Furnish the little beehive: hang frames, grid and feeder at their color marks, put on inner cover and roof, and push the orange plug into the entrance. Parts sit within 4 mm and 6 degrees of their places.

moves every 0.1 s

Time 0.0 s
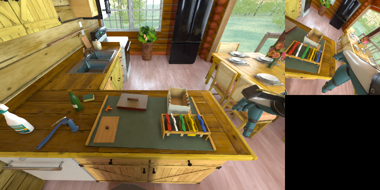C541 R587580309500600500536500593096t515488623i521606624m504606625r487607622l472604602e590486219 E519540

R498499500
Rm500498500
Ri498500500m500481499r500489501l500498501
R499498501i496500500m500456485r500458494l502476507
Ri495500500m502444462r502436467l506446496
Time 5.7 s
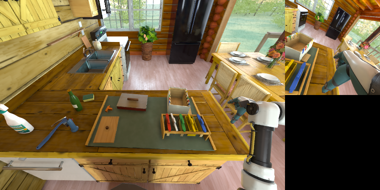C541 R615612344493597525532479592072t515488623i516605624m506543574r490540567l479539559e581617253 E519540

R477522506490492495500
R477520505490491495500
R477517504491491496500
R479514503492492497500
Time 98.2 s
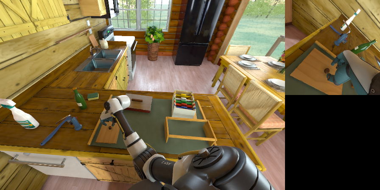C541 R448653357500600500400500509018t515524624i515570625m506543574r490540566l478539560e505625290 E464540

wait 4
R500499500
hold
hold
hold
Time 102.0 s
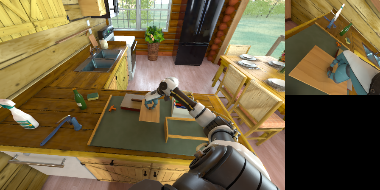C542 R518636380500600500401500517007t516531624i516562626m506545563r490542556l478541551e580596309 E464540

R554484518500502500500
R553484517500502500500
R554483517500502499500
R554483517500502499500
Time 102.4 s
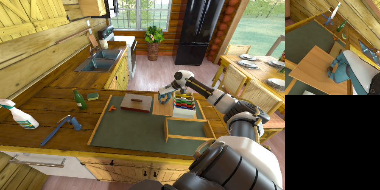C542 R540630387500600500402500520007t516531624i516562626m506545563r490542556l478541551e591576310 E464540

R553484517499502500500
R553484518500502500500
R553484517500502500500
R549486515500502499500
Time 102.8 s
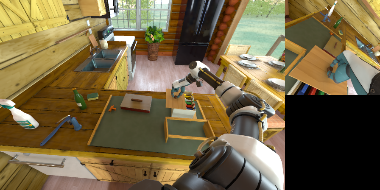C542 R563624394499600500403499523007t516531624i516562626m506545563r490542556l478541551e591572312 E464540

R542491512
R534495509500501499500
R520502505
R509507501
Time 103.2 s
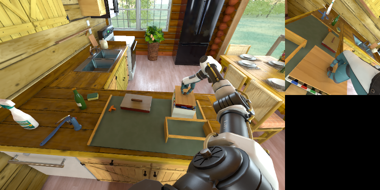C542 R578622399499600500403499525007t516531624i516562626m506545563r490542556l478541551e582575319 E464540

R501507498
R499503497
R499499497500500499500
R499498497
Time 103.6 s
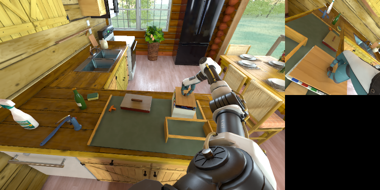C542 R579625399500600499403500525007t516531624i516562626m506545563r490542556l478541551e580576320 E464540

hold
hold
hold
hold
R498498495
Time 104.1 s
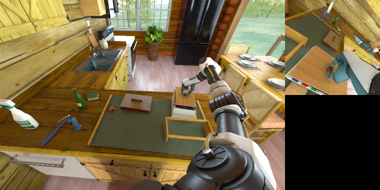C542 R579625399500600499403500524007t516531624i516562626m506545563r490542556l478541551e580576320 E464540

R497497495t502509498i501490497m500500499r500501500
hold
hold
R499498497
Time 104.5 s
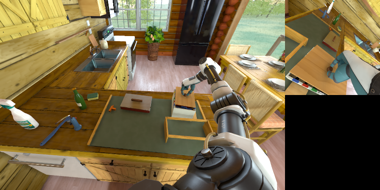C542 R578625399500600499403500524007t517531624i515562625m506545563r490543556l478541551e581576319 E464540

hold
R499499497501500501500
R498501498502501503500
R499504498502502504500
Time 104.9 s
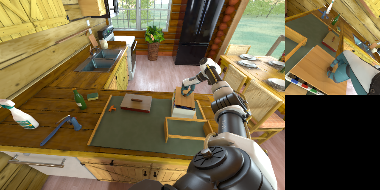C542 R578626399498600501403497525007t517531624i515562625m506545563r490543556l478541551e582576319 E464540

R499505498503502505500
R499503498503501504500
R499501498
R498499497501500501500
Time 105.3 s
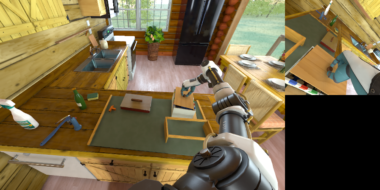C542 R578628400493600504404492526007t517531624i515562625m507545563r490543556l478541551e583576318 E464540

hold
Rt500509498
hold
hold
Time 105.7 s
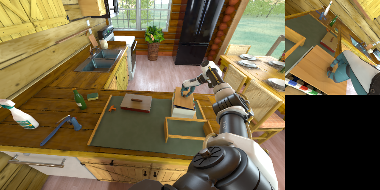C542 R578628400493600504404492526007t516531624i515562625m506545563r490543556l478541551e583576318 E464540

R499499497501499500500
R499501497501496499500
R498502497502495499500
R497503497
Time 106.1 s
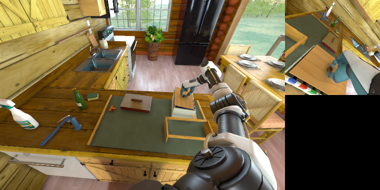C542 R578629400493600506403492521007t516531624i515562625m507545563r490543556l478541551e581577319 E464540

R499502497500499499500
R499502496
R499501495
R501500493
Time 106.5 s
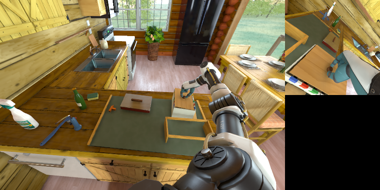C542 R578631399494600505403493521007t516531624i515562625m506545563r490543556l478541551e580578320 E464540

R502498493
R501497493
R501498494
R501501496498500499500t499510497
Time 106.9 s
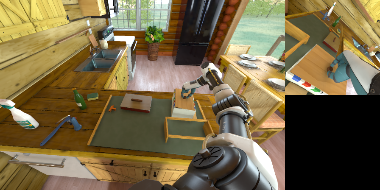C542 R579631398494600505403493521007t516532624i515562626m507545563r490543556l478541551e583577318 E464540

R499503498496500498500
R497503498497500497500t500507498
R496501498498500496500
R497500498499500496500
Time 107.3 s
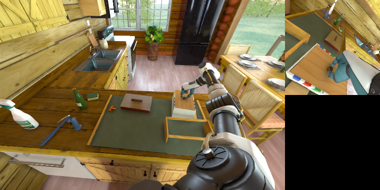C542 R579633398498600501402498521007t516532624i515562626m507545562r490543556l478541551e578578321 E464540

R497499498
R497499497500500499500
hold
hold
Ri501491497
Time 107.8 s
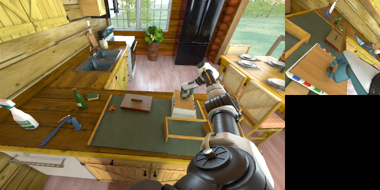C542 R579633399499600500402499521008t516531624i515562625m507545562r490543556l478541551e577579322 E464540

Rt500504499i501496499
Rt500499500i500501500
Rt500497500i500503500
Rt500496500i500505500
Rt500494500i500507500m500500502r500498502l500499502
Rt500496500i500505500m500499507r500498506l500498505
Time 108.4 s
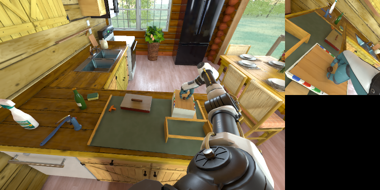C542 R579633399499600500402499521016t516526624i515568625m506545563r490541557l478541552e577579322 E464540

Rm500498508r500500505l500499504
Rt499500500m500499508r500500503l501498503
R499495497m500500505r500500502l501499504
R499492497m500500502r500500502
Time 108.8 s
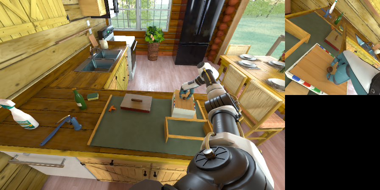C542 R579633399499600500402499521017t515525624i515570625m507543573r490541562l479539557e577579322 E464540

R499486497m500500502r500500502l500501503
R498480496r500500502l500500501
R498481496r500500502l500500501
R499486496
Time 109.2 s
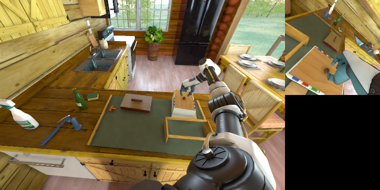C542 R579627399499600500402499521017t515525624i515570625m507543574r490541565l478539559e579577321 E464540

R499492496r500500501
R498495497r500499501
R498497497
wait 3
Rt500498501i500503501m500500502
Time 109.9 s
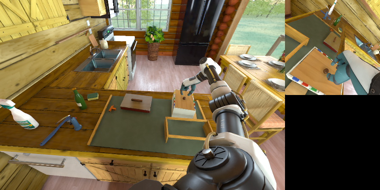C542 R579625399499600500402499521017t515525624i515570625m507543574r490540566l478539559e580576320 E464540

Rt500489502i501511502m499499513
Rt500476501i503522501m498514536
Rt501471499i506529499m497543547
Rt500474497i506521498m500557536
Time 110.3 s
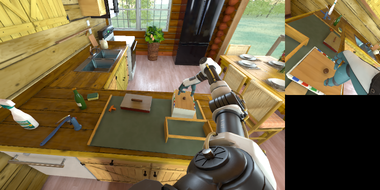C542 R579625399499600500402499521068t515499626i520597627m504567619r490540566l478539559e580576320 E464540

Rt500484497i505514497m502549515
Rm502527501
Rm501511499
Rt500501500i501503499m500502500
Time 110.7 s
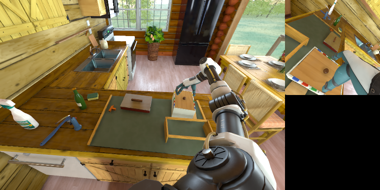C542 R579625399499600500402499521096t515488623i523601626m506605625r490540566l478539559e580576320 E464540

R496498498500502500500
R490498499500504500500t500504501i501501499m500497500
R481499500501509499500t500506501i500498500m500495500
R472501501501514499500t500508501i500496499m500493500
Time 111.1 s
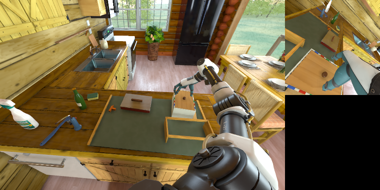C542 R574626400500600501405500530091t515493624i523597627m506601625r490540566l478539559e583577317 E464540

R465502501500518500500i500494499m500489500
R461502503500520501500t500507500m500493500
R459502504500520501500t500511500i500492499m500488500
R459502505500520501500t500511500i500490500m500493500
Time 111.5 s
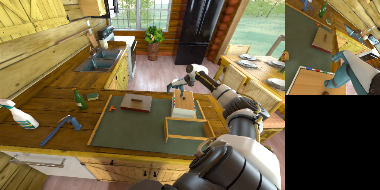C542 R558627402500600500416500554070t515504625i523589625m506589625r490540566l478539559e590576312 E464540

R459503505500520500500t500511500i500489500m500488500
R459503504501520500500t500511500i500488500m500488500
R460503504501520500500t500510500i500489500m500488500
R460502505501521500500t500510500i500494500m500494500
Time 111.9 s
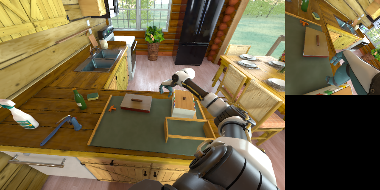C542 R542629405500600500435500576043t515517625i523575626m506575625r490540566l478539559e585586311 E464540

R459502506500521500500t500509500i500494500m500495500
R459502506500521500500t500503500i500494500m500495500
R460502505500520500500t500504500
R461502505501520500500t500501500i500499500m500499500
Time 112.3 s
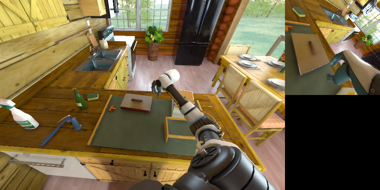C542 R526631408500600500459500591031t515523625i523569626m506570625r490540566l478539559e566604313 E464540

R461503505501520499500t500507498i500497499m500498499r500500499l501500499
R461503505500520499500t500501500i500499500m500499500r500500501l501500500
R461502505500520499500t500505499i500497499m500497499r500500499l500500499
R462502505500520499500t501507499i500496499m500496499r500500497l500500498
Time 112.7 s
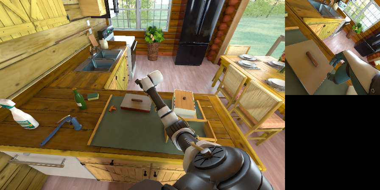C542 R510632411500600500487500599025t515527624i523567625m506568625r490540565l479539559e541612315 E464540

R462505505501520499500t500499500i500501500m500499500r500500501l500500501
R462508504501520500500r500500501
R465516503500518500500
R471524503500515499500
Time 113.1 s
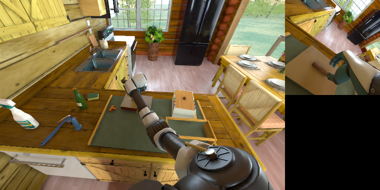C542 R496638413500600500514501599027t515526624i523568625m506568625r490540566l479539560e519611316 E464540

R482524502501510499500
R492518500
R498509499
R500504499500500500500
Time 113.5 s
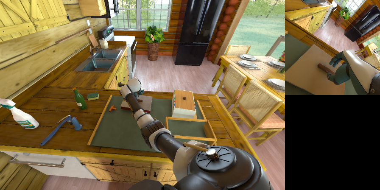C542 R492645414500600500520500598027t515526624i523568625m506568625r490540566l479539560e513610314 E464540

R500500499
hold
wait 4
R501498500
R502498500
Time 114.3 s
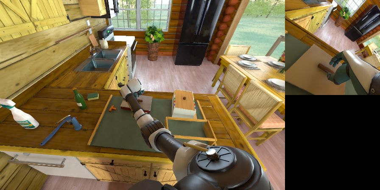C542 R492646414500600500520500598027t515526624i523568625m506568625r490540566l479539560e513610315 E464540

hold
hold
hold
R500504499
R500511500
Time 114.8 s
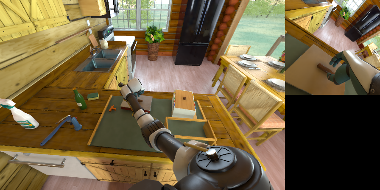C542 R493646415500600500520500598027t515526624i523568625m506568625r490540566l479539560e513610315 E464540

R500514500
R500512499t500504500i500496500m500496500
R499506498
R499502498i500496500
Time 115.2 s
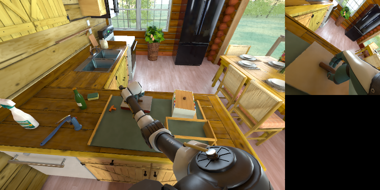C542 R493652415501600500520500598022t515528624i523565625m506565625r490540566l479539560e513611314 E464540

R500499499t500503500i500496500m500496500
Rt500503500i500496500m500496500
R500498499i500495500m500496500
Rt500499500i500495500m500496500
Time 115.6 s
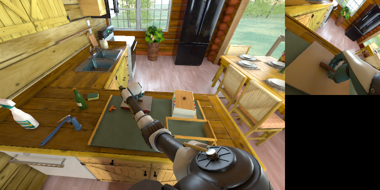C542 R493652415500600500520500598015t515531624i523561625m506561625r490540566l479539560e513611314 E464540

Rt500499500i500499500m500501500
Rt501507498i500498499m500498499r500500499l500500499
Rt501515496i499496498m500496498r500500497l501500497
Rt502520494i499493497m500492497
R500497499t501517495i499492497r500500497l501501497
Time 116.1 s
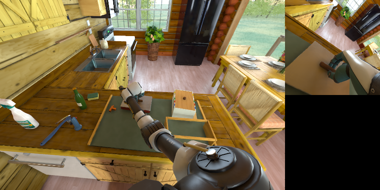C542 R493652415500600500520500598012t515533624i523560625m506560625r490540564l479539558e513611314 E464540

R500491499i499491497m500492497r500500497l501501497
R501482499
R502466499r500500497l500500498
R505453498500498500500t502517494m499491496r500500497l500500498
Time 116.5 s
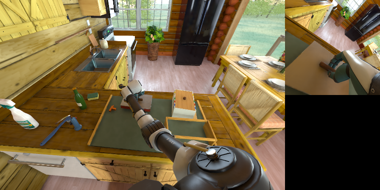C542 R493647415500600500520500598012t515533624i524559625m507560625r490540560l479540555e513610314 E464540

R513444497498494500500
R522445496496490499500r500501498l500501498
R532459496495486498500
R539474495494483498500
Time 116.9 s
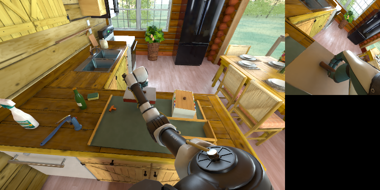C542 R502627414502600496507504600012t516533624i524559625m506559625r490541558l479540552e521607320 E464540

R542485494494481499500r499501499l500501499
R543489494494480499500
R543490493495480500500
R542490492495480500500r500501499
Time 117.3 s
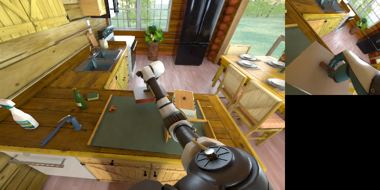C542 R519624411505599488480512597012t516533624i524559625m506559625r490541557l478541551e541604322 E464540

R541490492496480501500
R541490492497480501500
R541491491498480502500
R541491491498480502500
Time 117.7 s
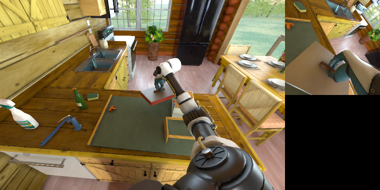C542 R536621408508599486453516587012t516533624i524560625m506559625r490542556l478541551e562597321 E464540

R540490491498481503500
R539490490499481503500
R538490490501480504500
R537490490501480504500
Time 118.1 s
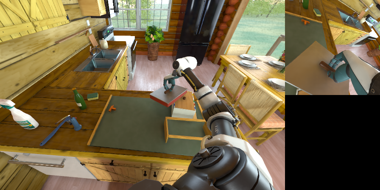C542 R551619404508599487430515570012t516533624i524560625m506559625r490542556l478541551e579585318 E464540

R537490490502480504500
R535490490503480504500
R534490490504481504500
R533491490504481505500
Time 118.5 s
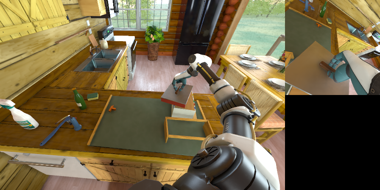C542 R566616401505600493413508549012t516533624i524559625m506559625r490542556l478541551e586574315 E464540

R533495490504481504500
R529499491505483504500
R519504493503488503500
R509506495502494501500
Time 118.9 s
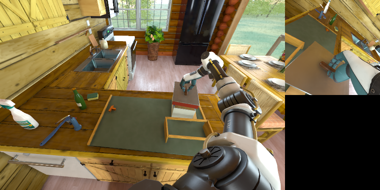C542 R578616399500600500404500528012t516533624i524559625m506559625r490542556l478541551e585572317 E464540

R501504496
R500500496500499499500
hold
R499497496
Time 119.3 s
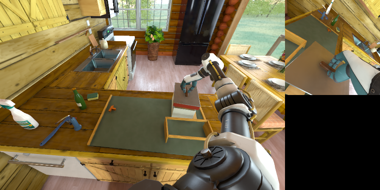C542 R579618399500600500403500525012t516533624i524560625m506559625r490542556l478541551e584573318 E464540

R499497496
hold
hold
hold
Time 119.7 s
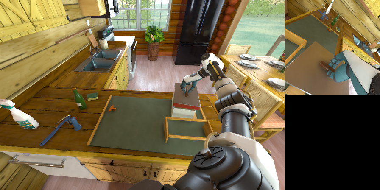C542 R579618399500600500403500525012t516533624i524560625m506559625r490542556l478541551e584573318 E464540

hold
hold
R498497495
R497497494t501516495r500501499
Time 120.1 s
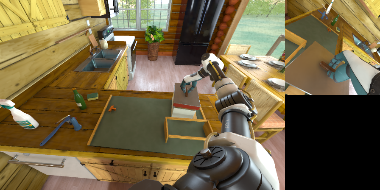C542 R579619398500600500403500525012t516533624i524560625m506559625r490542556l478541551e584573317 E464540

hold
hold
hold
R497498500499499499500
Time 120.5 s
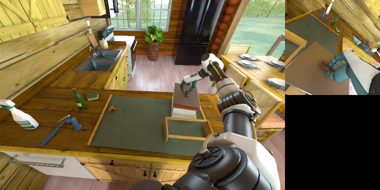C542 R578618398500600500403500526012t516533624i524559625m506559625r490543556l478541551e585573317 E464540

R495499502498499498500
R492499503498499498500
R493499502498499497500
R494498500
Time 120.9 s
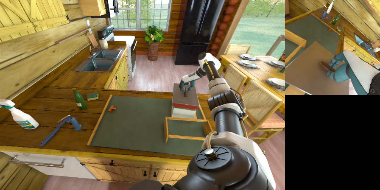C542 R577619400503600497403503524012t516533624i524559625m506559625r490543556l478541551e578575322 E464540

R496497498499499499500
R498496497
hold
hold
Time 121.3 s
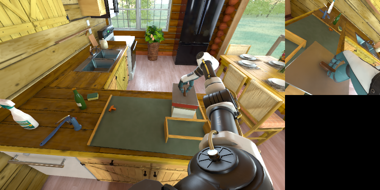C542 R576620401504600496403504523012t516533624i524559625m506559625r490543556l478541551e575575324 E464540

hold
R499498496500500499500
R499500496499500497500
R498502496
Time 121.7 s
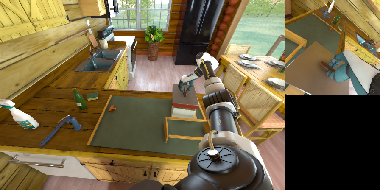C542 R576620401505600495403506523012t516533624i524559625m506559625r490543556l478541551e574576325 E464540

R498502496
R499502495
R500501495
R502500494
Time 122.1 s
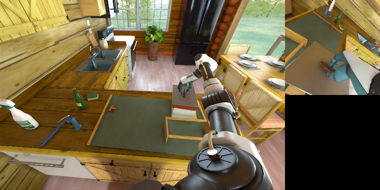C542 R576623400506600495403507523012t516533624i524559625m506559625r490543556l478541551e574576324 E464540

R502498492
R502497491
R501496492
R501497493501500500500
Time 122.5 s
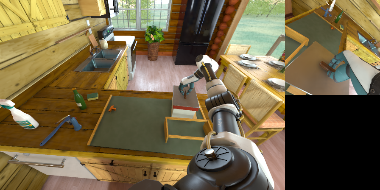C542 R577623399506600495403507523012t516533624i524559625m506559625r490543556l478541551e577577322 E464540

R501499494503500499500
R500501493504500499500
R499502494503500501500
R500501495502500503500
